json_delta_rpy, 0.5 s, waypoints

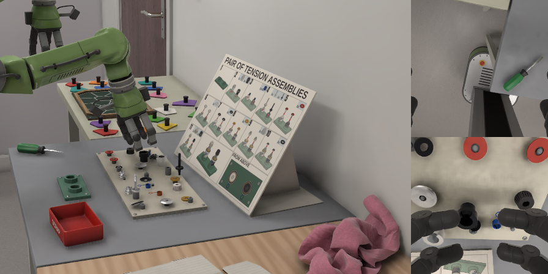R 563 -43 44, 27 3 -96, -12 99 0, 32, tips 18 -24 130, 18 24 131, -18 24 131, -18 -24 131. L 369 198 201, -1 0 -100, 20 -98 0, 126, tips 18 74 147, 18 -74 147, -18 -74 147, -18 74 147. Base. Camera 261 -1535 587, 28 90 -32, 96 -29 2

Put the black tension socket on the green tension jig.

{"right": {"position": {"x": 21.6, "y": -11.6, "z": 0.3}, "rotation": {"roll": 1.1, "pitch": -7.8, "yaw": -4.7}, "thumb": {"thumb_x": 0.0, "thumb_y": -0.2, "thumb_z": 0.6}, "index": {"index_x": 0.0, "index_y": 0.4, "index_z": 0.3}, "middle": {"middle_x": 0.0, "middle_y": 0.4, "middle_z": 0.3}, "ring": {"ring_x": 0.0, "ring_y": -0.4, "ring_z": 0.3}}, "left": {"position": {"x": -0.3, "y": -0.1, "z": -0.2}, "rotation": {"roll": 0.1, "pitch": 0.0, "yaw": -0.3}}, "base": {"forward": 0.3, "left": 0.2, "turn_left": 0.0}}
